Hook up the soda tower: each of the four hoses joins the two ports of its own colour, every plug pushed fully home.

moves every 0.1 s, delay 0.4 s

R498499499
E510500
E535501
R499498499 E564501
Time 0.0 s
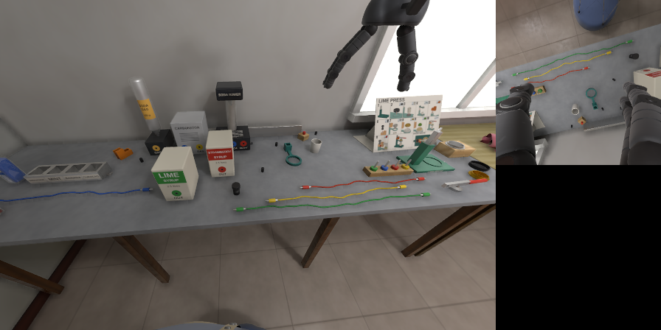C539 R576525369499600500403500524152t500408677i515590678m485590678e619436264 E514540

E581502
E576501
E551501
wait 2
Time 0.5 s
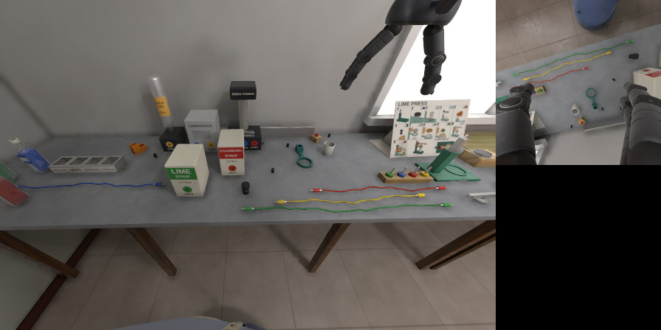C539 R591525359499600500406499534152t500408677i515590678m485590678e622436251 E520540

hold
hold
hold
hold
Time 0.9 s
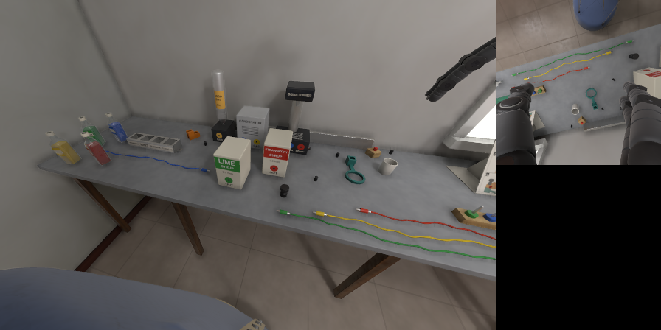C540 R621525331499600500418499557152t500408677i515590678m485590678e624436218 E535540

hold
B499504500
B496511499
B493519497
B491526497
B489533496
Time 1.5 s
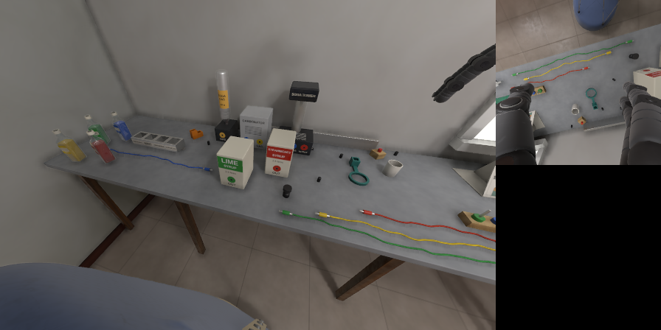C540 R622525330499600500419499558152t500408677i515590678m485590678e623436217 E535540

B487540495
B485546494
B483552494
B481557494
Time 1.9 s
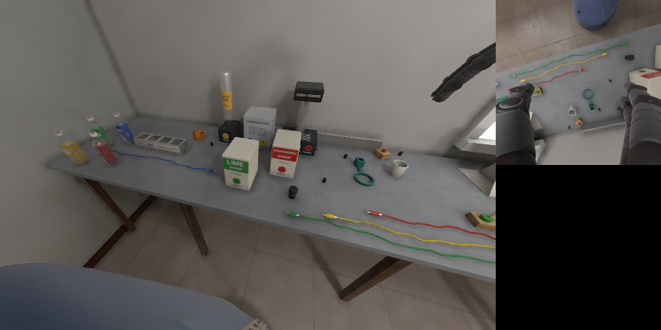C540 R622525330499600500419499558152t500408677i515590678m485590678e624436217 E535540

B479561493
B478564492
B478567492
B478569492
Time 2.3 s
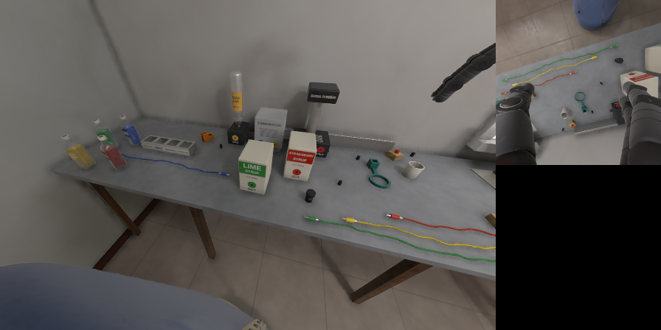C540 R622525330499600500419499558152t500408677i515590678m485590678e626436217 E535540

B477570492
B476570492
B477569492
B478568492
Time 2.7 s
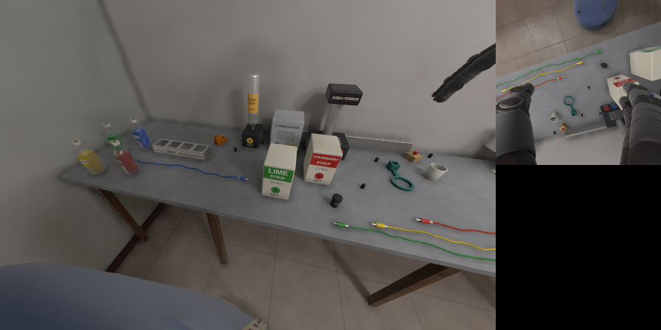C540 R622525330499600500419499558152t500408677i515590678m485590678e627436217 E535540

B478566492
B479562493
B481558493
B482553493
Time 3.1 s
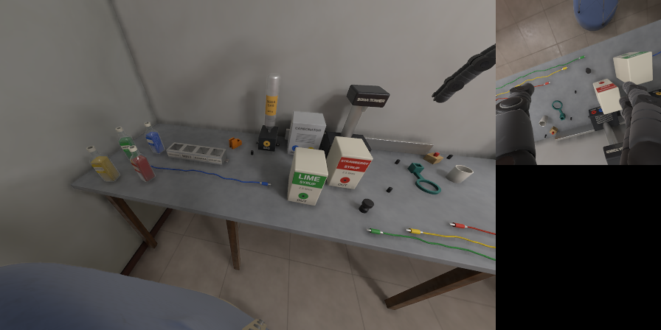C540 R622525330499600500419500558152t500408677i515590678m485590678e627436216 E535540

B484548494
B486542495
B488535496
B490528497
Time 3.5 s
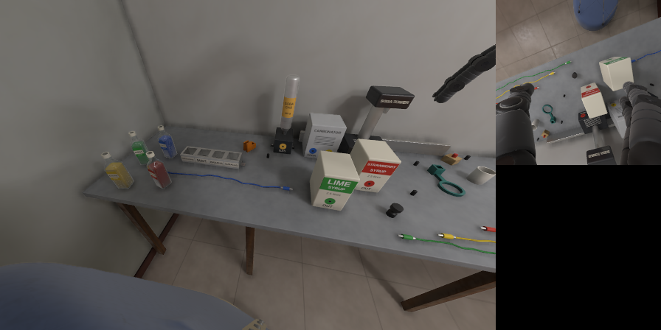C540 R623525330499600500419500558152t500408677i515590678m485590678e627436217 E535540

B493521498
B496514498
hold
hold
